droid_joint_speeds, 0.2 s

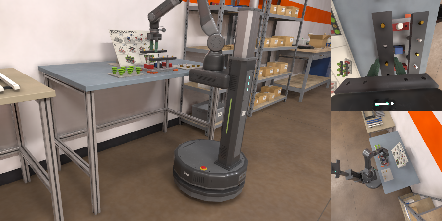R joints -36 31 96 0 53 -53, 451 202 985, 0 0 -100, -100 2 0, 40. Torso joints 490. Base. Camera -880 1415 1153, 66 -68 -33, -70 -71 5

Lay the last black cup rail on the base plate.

[0.02, 0.00, 0.02, 0.00, -0.02, -0.02, 0.73, 0.000, 0.000, 0.000, 0.00]
